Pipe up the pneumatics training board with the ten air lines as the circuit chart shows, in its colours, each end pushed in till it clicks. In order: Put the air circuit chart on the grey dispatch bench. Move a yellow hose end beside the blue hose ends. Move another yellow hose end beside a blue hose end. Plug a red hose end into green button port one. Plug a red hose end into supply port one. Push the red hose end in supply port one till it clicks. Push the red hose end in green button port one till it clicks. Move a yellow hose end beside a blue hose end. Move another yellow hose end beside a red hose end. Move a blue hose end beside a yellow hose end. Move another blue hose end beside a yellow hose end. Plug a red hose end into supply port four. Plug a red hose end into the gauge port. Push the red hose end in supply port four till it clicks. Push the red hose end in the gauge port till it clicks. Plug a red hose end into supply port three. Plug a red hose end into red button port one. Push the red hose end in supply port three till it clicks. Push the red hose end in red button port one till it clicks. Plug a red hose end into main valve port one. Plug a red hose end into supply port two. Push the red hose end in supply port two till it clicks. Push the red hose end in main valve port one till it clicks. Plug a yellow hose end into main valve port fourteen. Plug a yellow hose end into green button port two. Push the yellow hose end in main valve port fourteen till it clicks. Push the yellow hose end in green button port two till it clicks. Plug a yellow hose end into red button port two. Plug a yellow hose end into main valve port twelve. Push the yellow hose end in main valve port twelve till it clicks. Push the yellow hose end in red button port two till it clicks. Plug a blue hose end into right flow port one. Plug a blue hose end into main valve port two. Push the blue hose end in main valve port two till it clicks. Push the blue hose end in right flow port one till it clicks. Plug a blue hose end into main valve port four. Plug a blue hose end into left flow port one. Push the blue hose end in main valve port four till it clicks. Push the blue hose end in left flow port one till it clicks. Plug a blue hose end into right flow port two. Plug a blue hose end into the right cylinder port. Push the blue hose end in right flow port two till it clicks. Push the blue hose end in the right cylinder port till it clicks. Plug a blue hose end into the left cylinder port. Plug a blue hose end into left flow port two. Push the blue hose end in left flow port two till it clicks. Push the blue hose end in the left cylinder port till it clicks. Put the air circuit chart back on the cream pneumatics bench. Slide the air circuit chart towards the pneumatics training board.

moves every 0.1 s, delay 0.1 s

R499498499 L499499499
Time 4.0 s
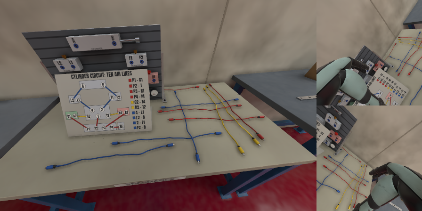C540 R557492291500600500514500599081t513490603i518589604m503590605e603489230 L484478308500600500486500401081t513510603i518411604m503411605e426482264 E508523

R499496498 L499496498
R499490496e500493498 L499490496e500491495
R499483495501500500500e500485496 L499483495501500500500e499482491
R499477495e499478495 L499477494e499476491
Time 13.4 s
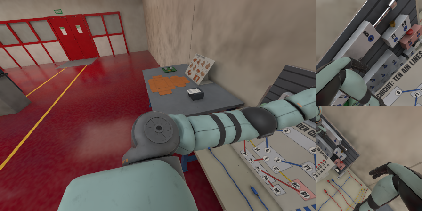C538 R607499203500600500598500521081t513490603i518589604m503590605e555493141 L644573304483598498403482484081t513507604i518415605m504414605e566564304 E578537

L499515499t500488500i500511500m500512500
L498519499t500489500i500511500m500512500
L498520498t500488500i500511500m500512500
L498520498t500498500i500503500m500504500
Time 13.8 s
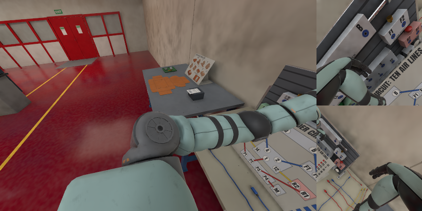C538 R607499203500600500598500521081t513490603i518589604m503590605e555492141 L644581303482598497403482484051t513493605i518430606m504430605e565570305 E578537

L497518499t500488499i500506499m500503499
L497516499t500499500i500503500m500502500
L496515499t500496500i500505500m500505500
L496513500t500492499i500506500m500503500
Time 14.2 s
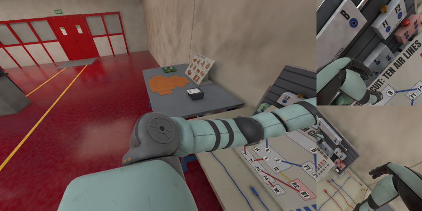C538 R607499203500600500598500521081t513490603i518589604m503590605e555493141 L643589303483598497403482484038t513485604i518436605m504435605e563576305 E578537

L496510500t502474493i500517496m500508498
L497508500500501500500t500496500i500503500m500502500
L498504500t500507501i500495500m500499500
L498501500t499514503i500490502m500497501
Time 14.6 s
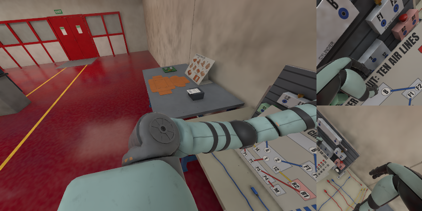C538 R607499203500600500598500521081t513490603i518589604m503590605e555492141 L643594302483598497403482485014t514470602i518446604m504441604e562579306 E578537

hold
Li500498500
L498498500
Lt500495500i500504500m500502500
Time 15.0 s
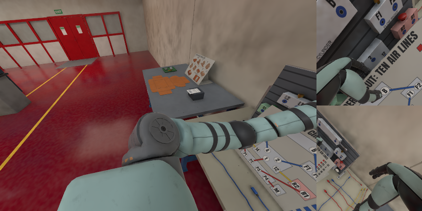C538 R607499203500600500598500521081t513490603i518589604m503590605e555493141 L643594302483598497403482485034t513484605i518437605m504438605e562579306 E578537

Lt500494500i500505500m500505500
Lt500494500
Lt500495500i500505500m500505500
Lt500495500i500505500m500505500
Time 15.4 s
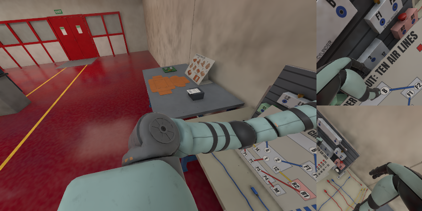C538 R607499203500600500598500521081t513490603i518589604m503590605e555493141 L643594302483598497403482485023t513477605i518442605m504443605e562579306 E578537

Lt500496500i500505500m500505500
Lt500495500i500505500m500505500
Lt500495500i500505500m500505500
Lt500495500i500500499m500499500
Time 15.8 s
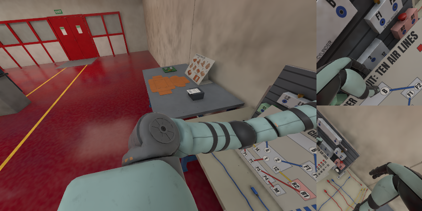C538 R607499203500600500598500521081t513490603i518589604m503590605e555492141 L643594302483598497403482485012t513472605i518448606m504448605e562579306 E578537

Lt500495500i500499500
Lt500495500i500498500
Lt500495500
Lt500498500i500502500m500501500
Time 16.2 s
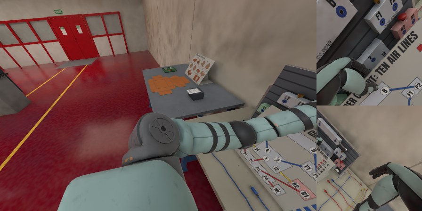C538 R607499203500600500598500521081t513490603i518589604m503590605e555492141 L643594302483598497403482485008t513466605i518446606m504446605e562579306 E578537

Lt500495498i500505499m500503499
Lt501489495i499510497m500505498
Lt502483491i499513495m500507497
hold
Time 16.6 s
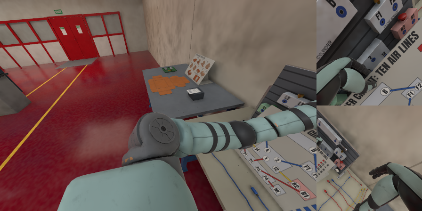C538 R607499203500600500598500521081t513490603i518589604m503590605e555492141 L642594302482598497403482485000t513460602i517450605m503449604e561579306 E578537

Li500512495m500505498
Lt501487494
hold
Li499511496
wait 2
L496496500
L493494499
L490492499
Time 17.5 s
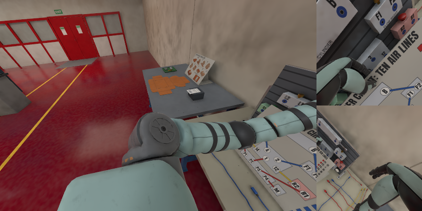C538 R607499203500600500598500521081t513490603i518589604m503590605e555492141 L641594302483598497403482485000t513461602i518450605m503450604e561580306 E578537

L487490498
L484487497
L482486497
L482485497500500500500
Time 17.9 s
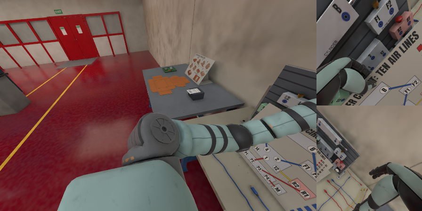C538 R607499203500600500598500521081t513490603i518589604m503590605e555492141 L635589301483599497403483485000t513461603i518451605m503450604e560584305 E578537

L482485497
L481484497e499503499
L480482497e499500504
L480481497e499498505
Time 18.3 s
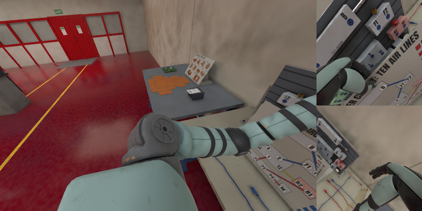C538 R607499203500600500598500521081t513490603i518589604m503590605e555492141 L627583300484599497403483485000t513461603i518451605m503450604e559586304 E578537

L480480497e499495512
L481480497500500500500e496488531
L483482498e493482540
L486486499e494482531
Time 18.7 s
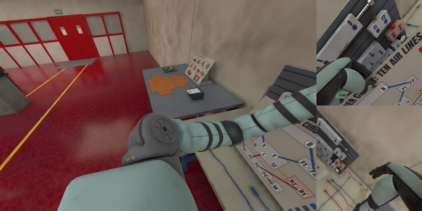C538 R607499203500600500598500521081t513490603i518589604m503590605e555492141 L620576299484599498402484485000t513461603i518451605m503450604e557582316 E578537

L490490500
L494494499499500501500
hold
hold
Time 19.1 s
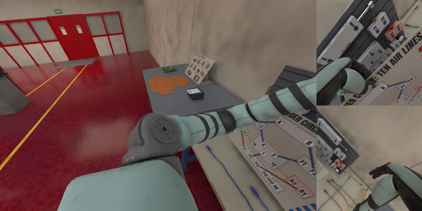C538 R607499203500600500598500521081t513490603i518589604m503590605e555493141 L618574299484599497403483485000t513461603i518451605m503450604e556579321 E578537

hold
hold
B498504500
B493511500
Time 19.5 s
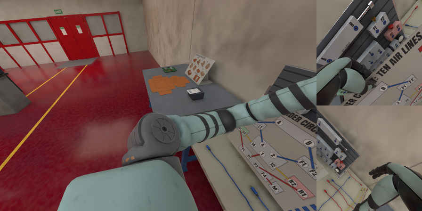C538 R607499203500600500598500521081t513490603i518589604m503590605e555493141 L618574299483599497403483485000t513461603i518451605m503450604e556579321 E578537

B488518500
B483525500
B478531500
B474537500
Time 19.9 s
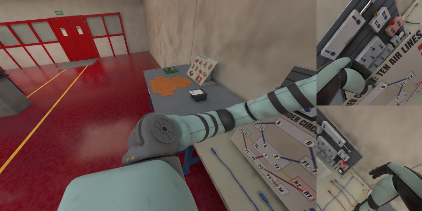C538 R606499204500600500598500521081t513490603i518589604m503590605e554492142 L617575299483599497403483485000t513461603i518451604m503450604e554579322 E578537

B471543501
B468548501
B466551500
B464554500
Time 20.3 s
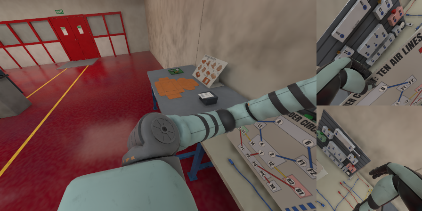C538 R607499203500600500598500521081t513490603i518589604m503590605e555492141 L618575299483599497403483485000t513461603i518451605m503450604e555579322 E578537

B462556501
B462557501
B462556500
B462555500
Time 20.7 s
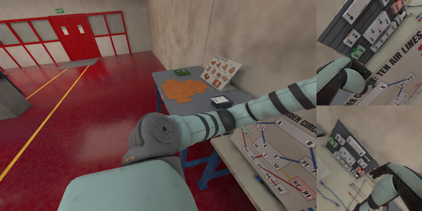C538 R607499203500600500598500521081t513490603i518589604m503590605e558493138 L618574299483599497403483485000t513461603i518451605m503450604e559579318 E578537

B464553500
B467550500
B469546501
B472541501
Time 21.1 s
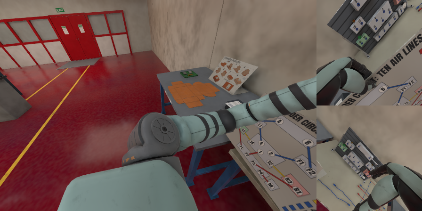C538 R607499203500600500598500521081t513490603i518589604m503590605e556493140 L618574299483599497403483485000t513461603i518451605m503450604e557579320 E578537

B476536500
B481529500
B485522500
B490515500
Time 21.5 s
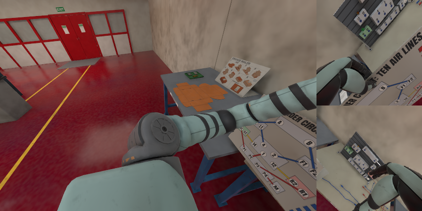C538 R607499203500600500598500521081t513490603i518589604m503590605e557493139 L618574298483599497403483485000t513461603i518451605m503450604e557579319 E578537

B495508500
hold
hold
hold
